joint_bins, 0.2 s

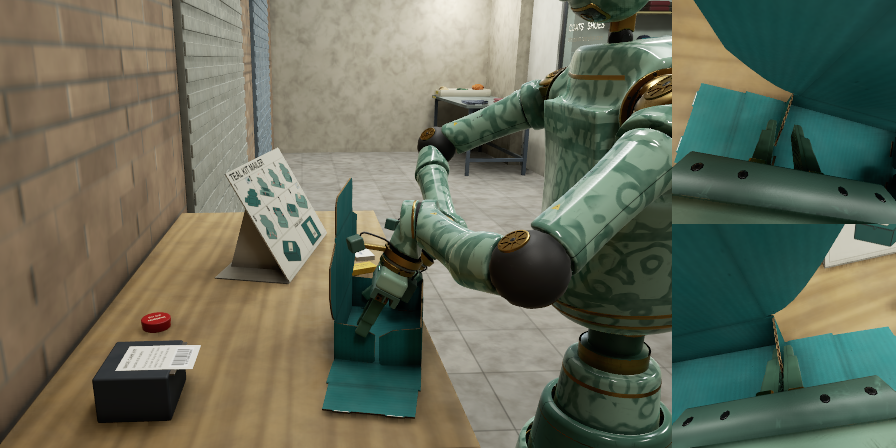R joints 72 29 -118 109 32 -93 144, 474 -124 39, 75 -4 -66, -6 -100 -1, 2. L joints 59 32 -81 108 62 -97 102, 481 112 75, 44 -2 -90, -5 -100 -1, 22. Torso joints 350. Base. Camera 476 1043 525, 6 -96 -27, -100 -6 0

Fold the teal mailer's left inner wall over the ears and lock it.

128 128 128 128 128 128 128 0 134 146 138 145 148 127 122 51 128 128 128 128
